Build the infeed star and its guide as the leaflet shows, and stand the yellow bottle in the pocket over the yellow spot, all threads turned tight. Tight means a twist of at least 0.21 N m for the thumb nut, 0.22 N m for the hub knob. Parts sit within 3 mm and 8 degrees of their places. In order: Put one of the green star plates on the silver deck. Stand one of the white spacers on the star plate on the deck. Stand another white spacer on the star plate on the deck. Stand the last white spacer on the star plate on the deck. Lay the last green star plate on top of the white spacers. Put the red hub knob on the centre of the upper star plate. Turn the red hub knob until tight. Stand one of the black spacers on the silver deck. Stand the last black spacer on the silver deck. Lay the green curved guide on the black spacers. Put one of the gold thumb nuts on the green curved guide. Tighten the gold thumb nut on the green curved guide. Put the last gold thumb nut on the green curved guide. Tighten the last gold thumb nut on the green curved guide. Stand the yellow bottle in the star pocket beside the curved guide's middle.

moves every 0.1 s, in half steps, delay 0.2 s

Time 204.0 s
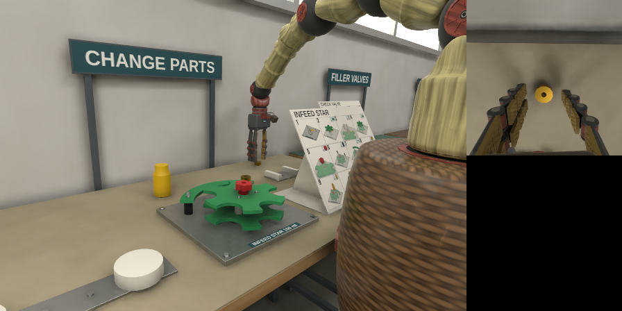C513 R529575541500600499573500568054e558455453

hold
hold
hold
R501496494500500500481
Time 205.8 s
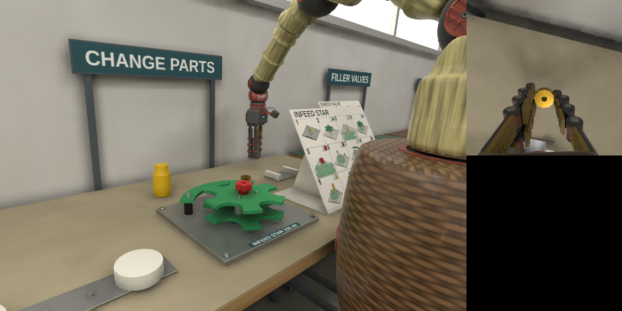C513 R524568530500600501552499586027e556441446

R452482384497418499500
R452482388497418499500
R455484389498418501500
R456484391498418501500
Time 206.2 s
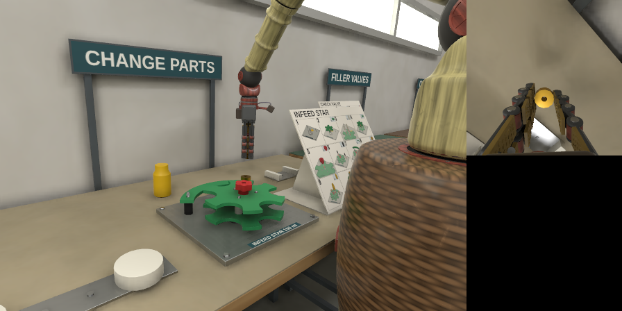C513 R514563507500600501498499600027e551426433

R457484392498418501500
R454484395498420501500
R454484395498420501500
R457484395500418500500
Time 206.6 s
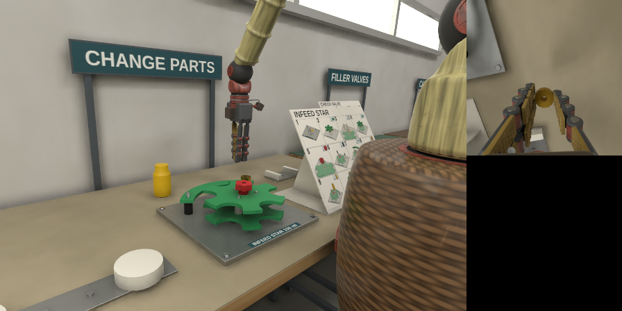C513 R505560485500600501443499582027e546416421

R458484394500418500500
R456484391498418501500
R453482390498420501500
R452484388497420499500
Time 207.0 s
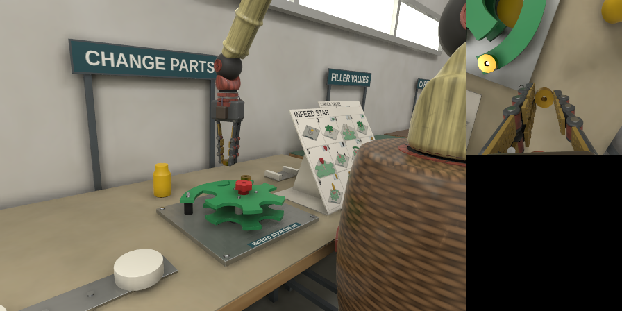C513 R495558463500600501407499538027e541410409

R451482387498420501500
R451484382498420501500
R450486381498424501500
R452494388498432501500
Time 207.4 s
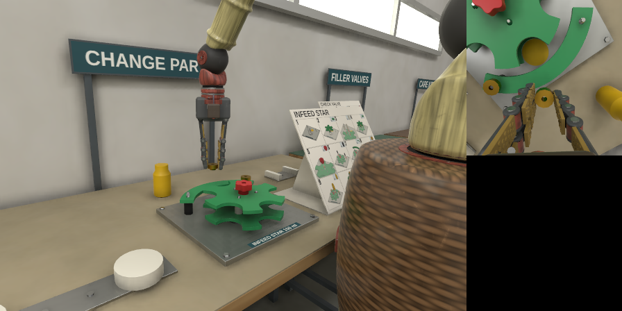C513 R485555440500600501402500481027e537405397

R459504403498442501500
R473518434498458501500
R485528465498474501500
R495522489498488501500
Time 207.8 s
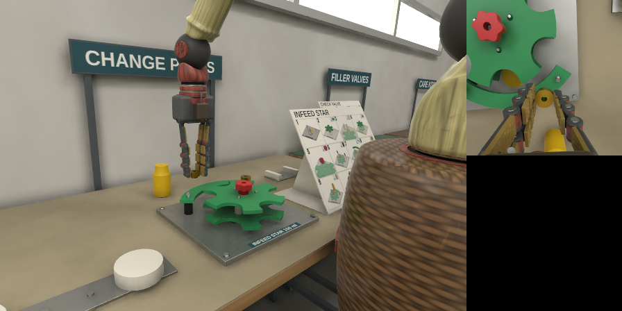C513 R475554417500600501423500437027e533402385

hold
hold
hold
hold
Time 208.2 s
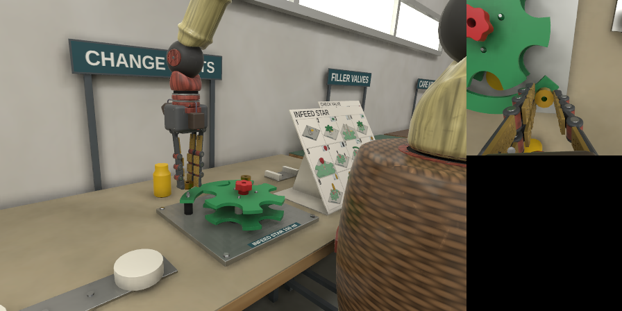C513 R473559413500600500431500428027e529405384

hold
R502498503
R503498505
hold
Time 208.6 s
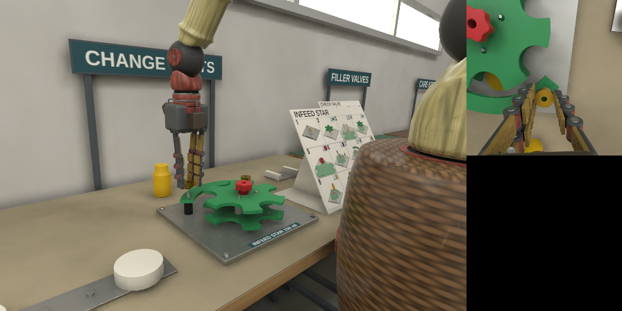C513 R473559412499600500431500428027e529405383

hold
hold
R502498499
R502504499
R502508499
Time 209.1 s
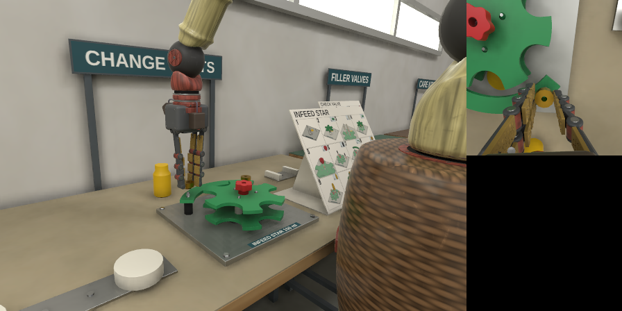C513 R473559413499600500431500428027e529405384

R502508499
R502506499
R504506500
R504506500
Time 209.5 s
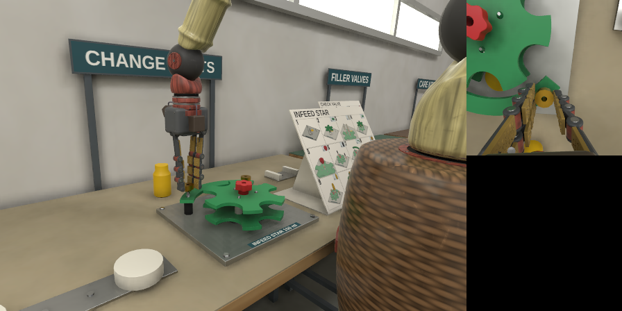C513 R473560413499600500431500428027e528406384

R504508500
R503496501
hold
hold
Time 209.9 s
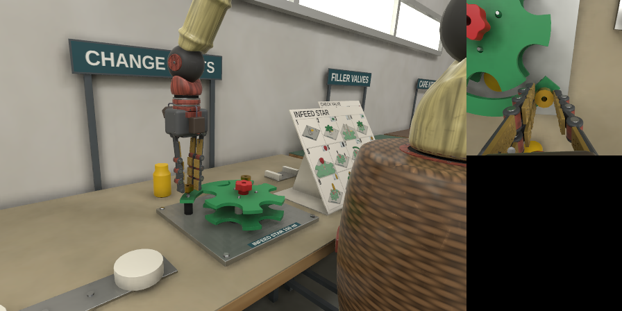C513 R473561413499600500431500428027e528407384

R504498500
hold
hold
R504496500
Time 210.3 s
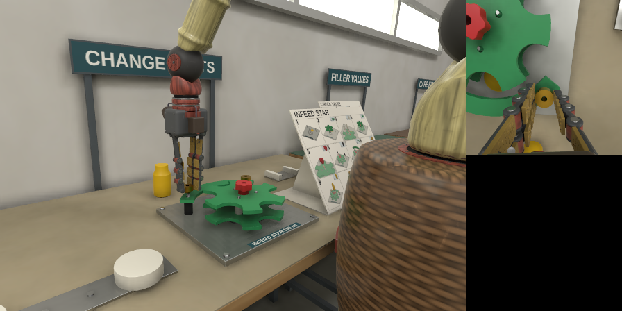C513 R473561413499600500431500428027e528406384

R504496500
R503496498
R503496498
hold
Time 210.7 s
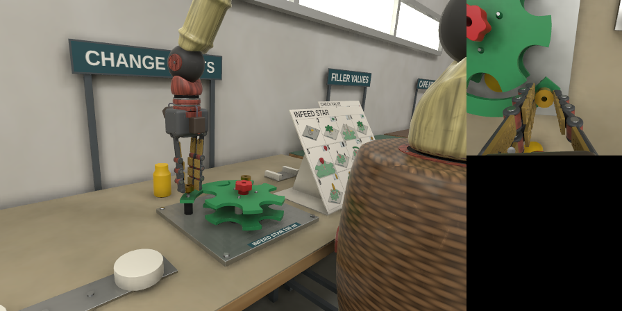C513 R473561413499600500431500428027e528406384

R503498501
R504498502
hold
hold
R501498502
